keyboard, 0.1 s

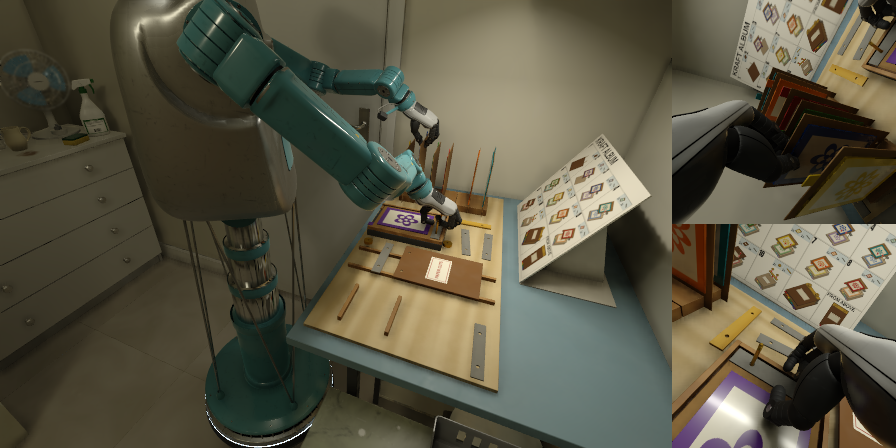R 286 503 803, 8 97 24, 91 2 -41, 13, tips 17 27 107, 18 67 108, 6 43 72. L 279 336 1048, 19 91 37, -91 3 40, 0, tips 17 -40 124, 22 -53 125, 7 -53 125. Base. Camera 540, 0 52 85, 100 1 0

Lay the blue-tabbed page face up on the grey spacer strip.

R> r3 L> a1 r1 s3
